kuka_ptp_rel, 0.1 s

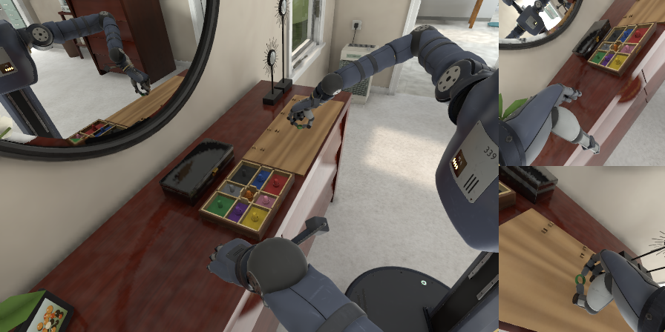R joints 24 92 -43 114 49 -49 63, 465 -480 837, 0 0 -100, 93 -37 1, 9, tips 18 29 107, 18 62 108, 6 45 65, -10 42 58, -21 41 52. L joints 101 63 -101 109 -90 51 -173, 539 225 951, 0 0 -100, -77 64 0, 96, tips 15 12 123, 21 -106 124, 4 -106 125, -13 -107 122, -28 -104 102. Torso joints 629. Base. Camera 443 475 1461, 19 -73 -65, -98 -18 -9

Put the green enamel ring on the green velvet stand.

R: PTP_REL {A1 1.77, A2 -4.75, A3 0.94, A4 0.07, A5 -1.22, A6 -4.22, A7 -2.09}
R: GRIP(0.0)
